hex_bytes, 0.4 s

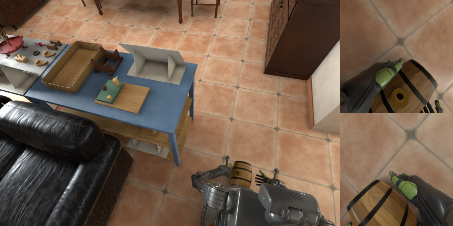R 537 1676 372, -83 41 38, 49 86 12, 22, tips 68 88 87, 31 119 116, 5 130 121, -20 122 115, -44 103 100. L 390 1652 409, 86 50 -11, 43 -82 -38, 22, tips 69 -87 87, 31 -119 116, 6 -130 121, -20 -122 116, -44 -103 100. Base. Camera 1791, -9 85 52, 99 10 0

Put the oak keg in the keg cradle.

8CF55E6CB7EA81780DC2A8008008008008008008008008008008008008008008008E6A2A6687D480581CC21800800800800800800800800800800800800800800800800800800
